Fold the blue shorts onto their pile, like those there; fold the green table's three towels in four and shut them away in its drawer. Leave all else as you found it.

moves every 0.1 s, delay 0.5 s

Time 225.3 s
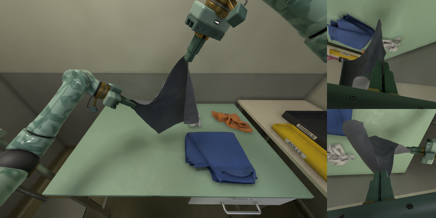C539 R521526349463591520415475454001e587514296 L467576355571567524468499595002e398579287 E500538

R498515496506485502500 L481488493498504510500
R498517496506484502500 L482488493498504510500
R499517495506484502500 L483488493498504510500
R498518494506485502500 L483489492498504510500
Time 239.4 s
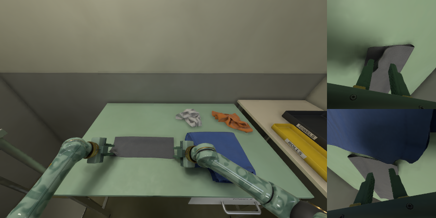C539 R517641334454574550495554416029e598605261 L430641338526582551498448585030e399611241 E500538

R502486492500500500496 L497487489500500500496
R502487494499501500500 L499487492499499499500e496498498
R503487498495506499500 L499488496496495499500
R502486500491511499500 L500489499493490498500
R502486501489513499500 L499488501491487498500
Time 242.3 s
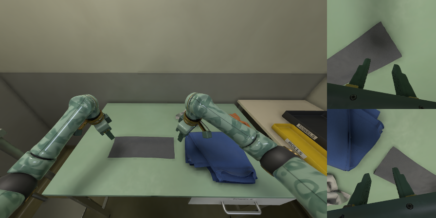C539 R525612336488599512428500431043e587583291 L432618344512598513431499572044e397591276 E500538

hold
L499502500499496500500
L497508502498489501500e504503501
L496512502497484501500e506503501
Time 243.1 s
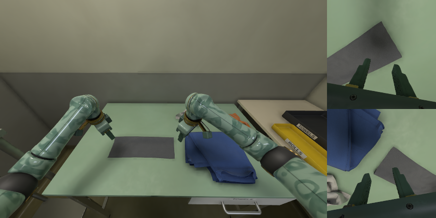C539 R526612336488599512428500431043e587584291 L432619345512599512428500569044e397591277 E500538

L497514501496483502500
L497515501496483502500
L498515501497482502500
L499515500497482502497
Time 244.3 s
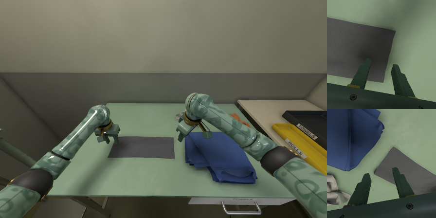C539 R526612336488599512428500431043e587584291 L429638347500600500400500502041e405595279 E500538

L500507500
L500504500
hold
hold
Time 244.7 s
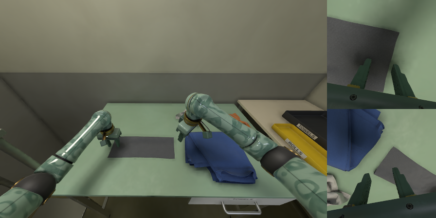C539 R526612336488599512428500431043e587584291 L429646347500600500400500501041e407597278 E500538

hold
L500500500500500500496
hold
L500500499500500500497
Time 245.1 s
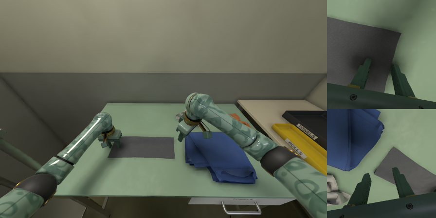C539 R526612336488599512428500431043e587584291 L429648347500600500400500501041e407598277 E500538

hold
hold
L500500500500500500496
hold
L500500500500500500497
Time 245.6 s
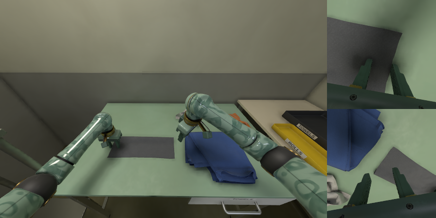C539 R526612336488599512428500431043e587584291 L429648347500600500400500501034e407598278 E500538

hold
L500500499500500500496
hold
L500500500500500500497
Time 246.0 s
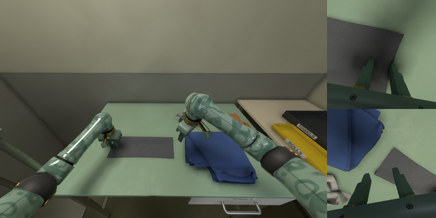C539 R526612336488599512428500431043e587584291 L429648347500600500400500501030e407598277 E500538

hold
hold
hold
L500500499500500500496
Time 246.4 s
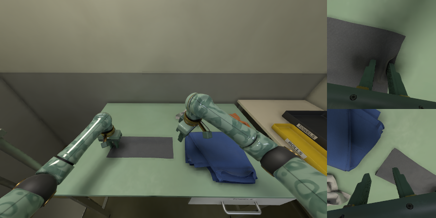C539 R526612336488599512428500431043e587584291 L429648347500600500400500501024e407598277 E500538

hold
L499500499500500501497
hold
L500500500
hold
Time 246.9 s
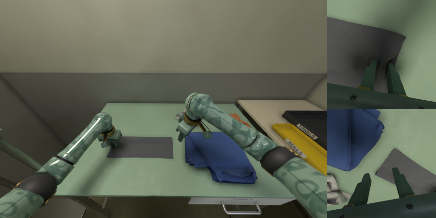C539 R526612336488599512428500431043e587584291 L429648347500600500400500501021e408598278 E500538

hold
L500500500500500500496
hold
L500500500500500500497
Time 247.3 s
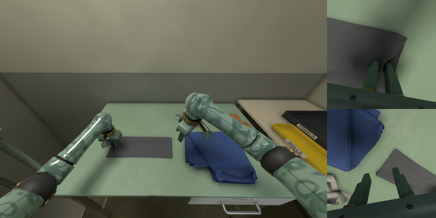C539 R526612336488599512428500431043e587584291 L429648347500600500400500501014e407598277 E500538

hold
L500500499500500500497
hold
hold
hold
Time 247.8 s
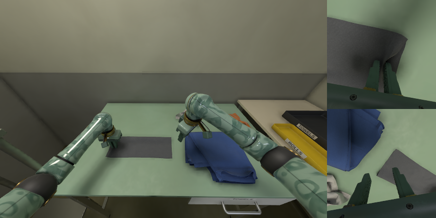C539 R526612336488599512428500431043e587584291 L429649347500600500400500501004e408598278 E500538

hold
L500500500500500500505
hold
hold
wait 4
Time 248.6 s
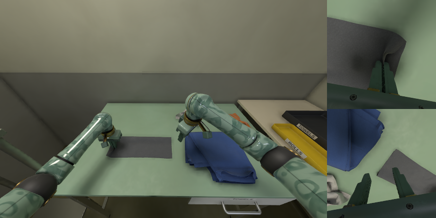C539 R526612336488599512428500431043e587584291 L429649347500600500400500501002e408598278 E500538

hold
R509495497 L501495499
R519490495e516496495 L502490499
R523488494 L503486500
R523489493 L504485500
R523489494 L505485500
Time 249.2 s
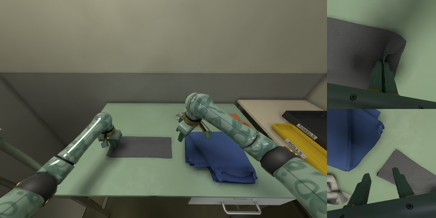C539 R526612336488599512428500431043e587584291 L429649347500600500400500501002e408598278 E500538

R524489494 L505486500
R524490494 L506486500
R524491494500501500500 L507485499
R524491494499506499500e518492490 L507485499
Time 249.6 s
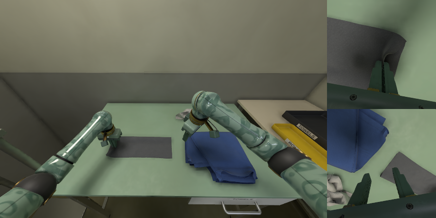C539 R532609334488599512428500431043e593582289 L429645347500600500400500501002e407597278 E500538

R525491493498511498500 L508484500
R526492493497514498500 L510484500
R526492494497515499500 L511484499
R526492494498515499500 L512484499
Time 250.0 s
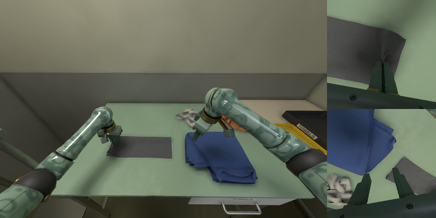C539 R542604332488598512428500431043e602578285 L432639347500600500400500501002e407595280 E500538

R527493493498514498500 L513484499
R527493493497514498500 L515482500
R526493494497514498500e514489489 L514484500
R516496496498509499500 L509490500
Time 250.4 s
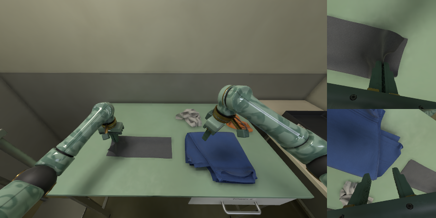C539 R552601329491599512419500442043e610573282 L435633347500600500400500501002e407593282 E500538

R505499499
hold
hold
hold
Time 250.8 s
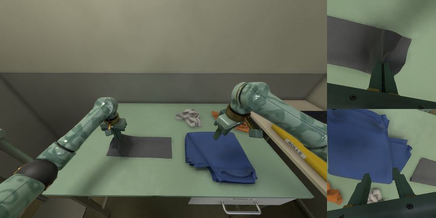C539 R565597326496599509407500463043e619566275 L442625347500600500400500501002e408589286 E500538

hold
hold
L492509499
L484518499
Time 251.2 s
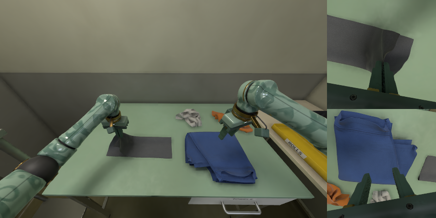C539 R568597325497600508405500468043e620565275 L443623347500600500400500501002e408588287 E500538

L481522499
L482521500
L485520500
L487519500
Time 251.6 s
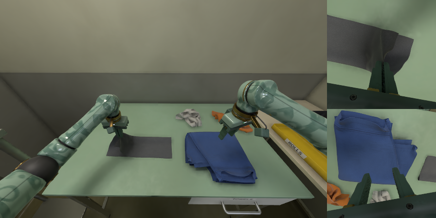C539 R568597325497600508405500467043e620565275 L443623347500600500400500501002e408588287 E500538

L489518499
L489517499
L490517499
L492516500
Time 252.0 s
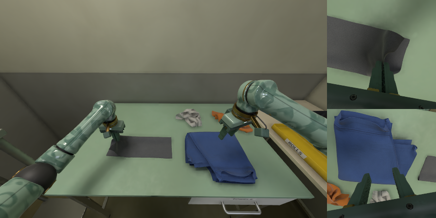C539 R568597325497600508405500467043e620565275 L435633347500600499400500501002e406593282 E500538

L494513500
L496508500500500500512
L497503500
L498500499501500500515
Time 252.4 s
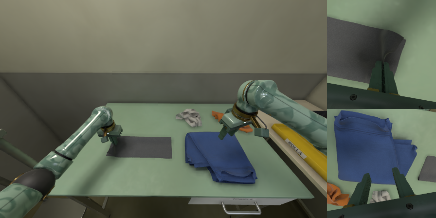C539 R568597325497600508405500467043e620565275 L431640347500600500400500501002e406595279 E500538

hold
L499498500500500499510
L498493500500501497500
L497487500500501495510
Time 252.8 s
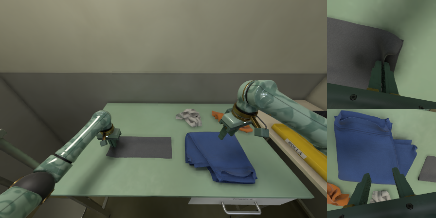C539 R568597325497600508405500467043e620565275 L428646347500600500400500501014e406596278 E500538

L496480499500500493500
L495477499500500493500
L497483500
hold
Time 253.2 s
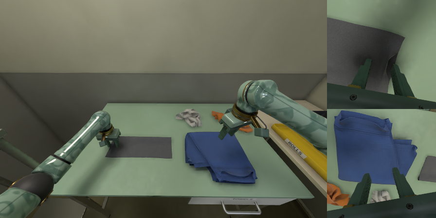C539 R568597325497600508405500467043e620565275 L427646347501600500400501501039e405596278 E500538

hold
hold
R500499499 L501509500500500500503e506506499
L501518501500500500504e510509499
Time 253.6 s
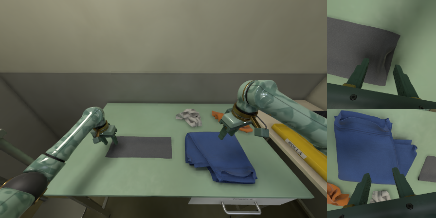C539 R568597325497600508405500467043e620565275 L426639347509600500400509502049e402594277 E500538

L501520501
L501516501500500501500
L500514500
L500512499
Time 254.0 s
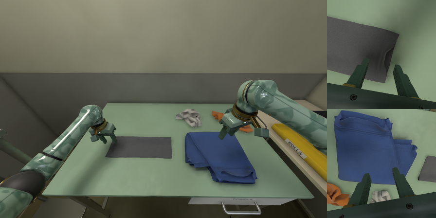C539 R568597325497600508405500467043e620565275 L426637347510599500401510502049e402594277 E500538

L500510499
L501507500
L500503500
hold
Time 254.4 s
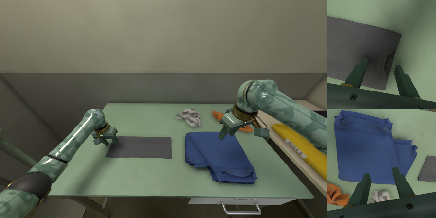C539 R568597325497600508405500467043e620565275 L426644347510600500401510502053e405596277 E500538

hold
L500503500500500500496
hold
hold
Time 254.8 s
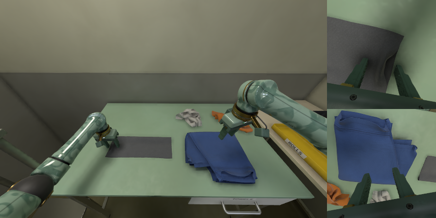C539 R568597325497600508405500467043e620565275 L426649348509600500400509502053e406597277 E500538

hold
L501502500500500498496
hold
L501503500500500499496
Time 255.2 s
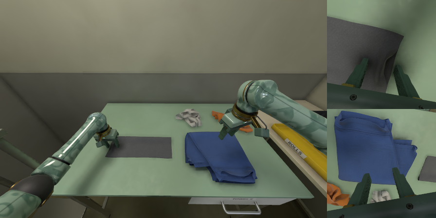C539 R568597325497600508405500467043e620565275 L426649348508600500400508502049e406597277 E500538

hold
L501502500500500499496
hold
L501503500500500499496
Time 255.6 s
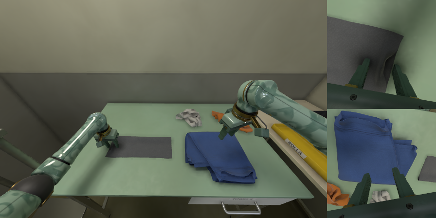C539 R568597325497600508405500467043e620565275 L426649348508600500400508502045e406597277 E500538

hold
hold
hold
hold
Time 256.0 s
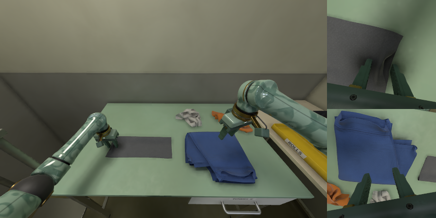C539 R568597325497600508405500467043e620565275 L426649348508600500400508502037e406597277 E500538

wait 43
L501502500500500498496
hold
L501503500500500499496
L501503500
L501503500500500499496
hold
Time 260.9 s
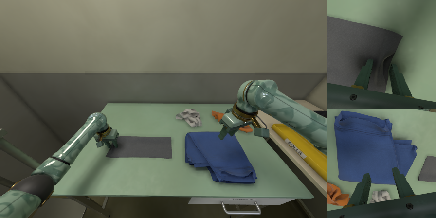C539 R568597325497600508405500467043e620565275 L426649348508600500400508502034e406597277 E500538

L501503500500500499497
hold
L501503500500500499496
hold
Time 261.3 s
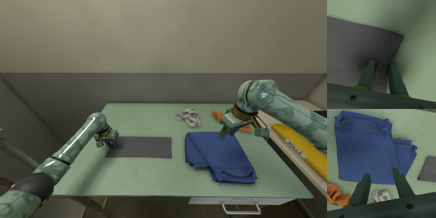C539 R568597325497600508405500467043e620565275 L426649348508600500400508502022e406598277 E500538

L501503500500500500497
hold
L500503500500500500496
L500503499
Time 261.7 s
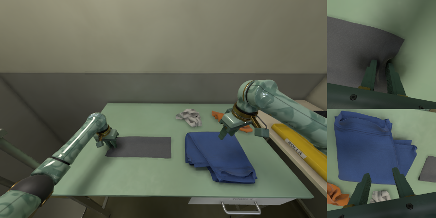C539 R568597325497600508405500467043e620565275 L426649348509600500400509502020e406598277 E500538

L499503499499500500497
hold
L499503499500500500497
hold
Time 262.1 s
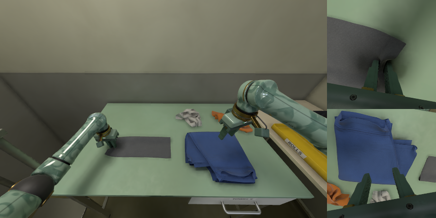C539 R568597325497600508405500467043e620565275 L426649348509600500400509502013e406598277 E500538

L499504499
hold
hold
L499504499499500500505
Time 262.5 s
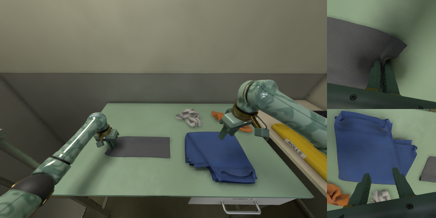C539 R568597325497600508405500467043e620565275 L426649348509600500400509502003e406597277 E500538

hold
hold
hold
hold
L501497499500500503500
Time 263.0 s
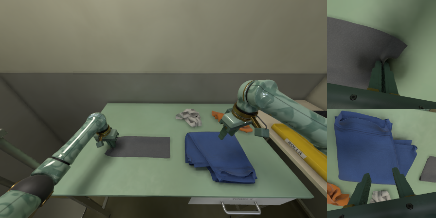C539 R568597325497600508405500467043e620565275 L426649348510600500400510502003e406598277 E500538

L503490499500500504500
L504484500500500504500
L504482499500500504500
L505483499500500505500
L504484500500500504500
L503490500
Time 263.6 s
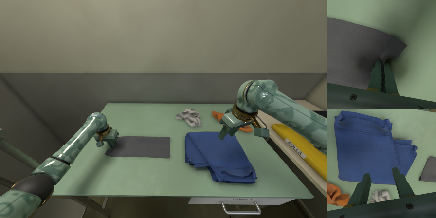C539 R568597325497600508405500467043e620565275 L426648347508600500400508502003e406597277 E500538

L501496500499500501500
hold
hold
L505490499502500502500
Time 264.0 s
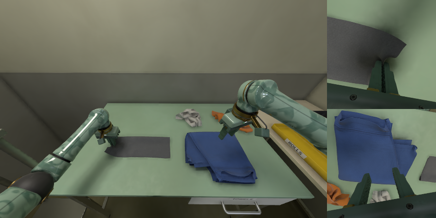C539 R568597325497600508405500467043e620565275 L429641347501600500400501502003e406595279 E500538

L511480499503500504500
L515476499503500505500
L517478500503500504500
L518479500503500504500
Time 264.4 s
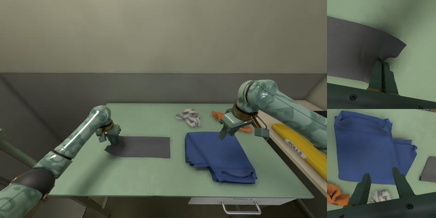C539 R568597325497600508405500467043e620565275 L429639347499600499400499502003e406595280 E500538

L519480500503500505500
L521481500503500505500
L522482499503500504500e502485514
L524483499502500505500e501476519
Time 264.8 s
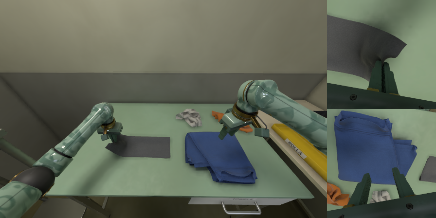C539 R568597325497600508405500467043e620565275 L433632347495600503400495502003e406593281 E500538

L526483499500499507500e505468523
L529483500500499508500e512465526
L532485500500499507500e518465525
L533488499500499507500e524470522
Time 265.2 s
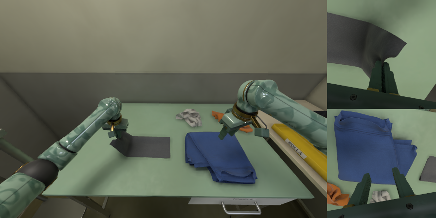C539 R568597325497600508405500467043e620565275 L441624347488599508401488501003e408590286 E500538

L532491499500500507500e528473519
L532498499500500506500
L533504499500500504500
L533510499500500503500
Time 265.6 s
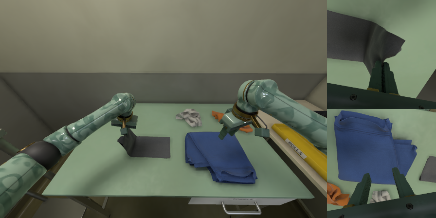C539 R568597325497600508405500467043e620565275 L452617347478597510402478500003e410577295 E500538

L533513499500500503500
L531515499500500503500
L529516499501500502500
L527517499501500501500
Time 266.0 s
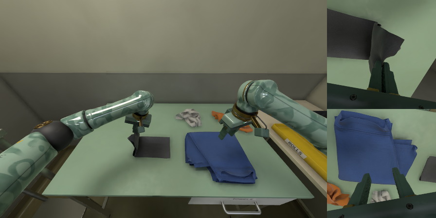C539 R568597325497600508405500467043e620565275 L468614347467594509405467499003e426566304 E500538

L524519499
L523521499
L521522500
L519524500
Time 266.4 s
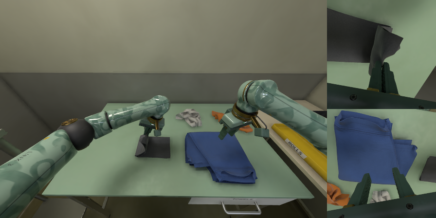C539 R568597325497600508405500467043e620565275 L480619346463593509407463499003e437568305 E500538

L517524500
L510515500
L503505500
hold
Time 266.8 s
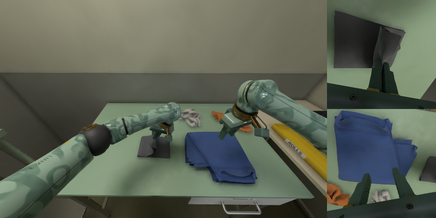C539 R568597325497600508405500467043e620565275 L491627346462592509407462499003e450572302 E500538

hold
hold
hold
hold
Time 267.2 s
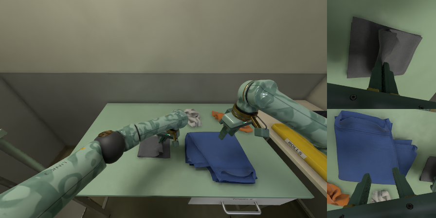C539 R568597325497600508405500467043e620565275 L497636346462592509407462499003e460575299 E500538

L503506499501500500500
L506513499502500499500
L507515499503500499500
L506512499503500499500
L506508499502500499500
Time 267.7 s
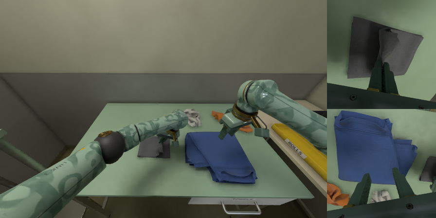C539 R568597325497600508405500467043e620565275 L497637346463592509407463499003e460575299 E500538

L505505499502500499510
L503502500501500499508
L502500500501500498509
L502499500500500497500
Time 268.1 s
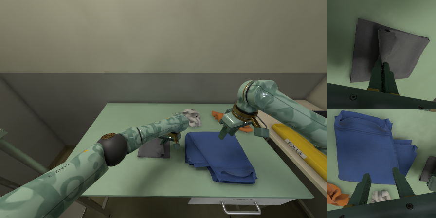C539 R568597325497600508405500467043e620565275 L499641346463592511407463498003e462577298 E500538

L503499499500501497500
L507499499500501495500
L511499499500501493500
L515498500500501492500
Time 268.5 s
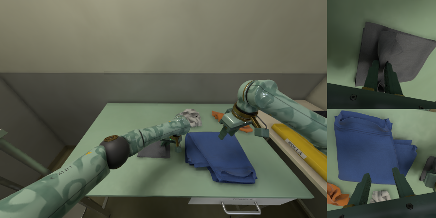C539 R568597325497600508405500467043e620565275 L501644346465593513407465497011e463578297 E500538

L517497500500501491500
L515497499500501491500
L510496499500501492507
L504491499499501494500
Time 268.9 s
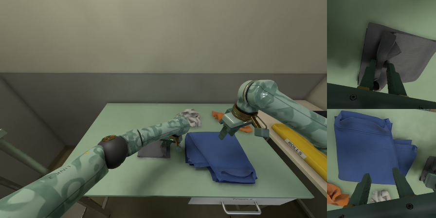C539 R568597325497600508405500467043e620565275 L503643346469594514405469498022e461578297 E500538

L499486499498501495505
L496480499498501496500
L493476499498500497506
L491475499497500497500
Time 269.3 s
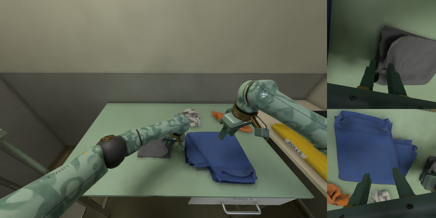C539 R568597325497600508405500467043e620565275 L510642346482597514402482499022e460578297 E500538

L489477499497500497500
L486480499497500498500
L481483499497500498505
L474486498497500498500
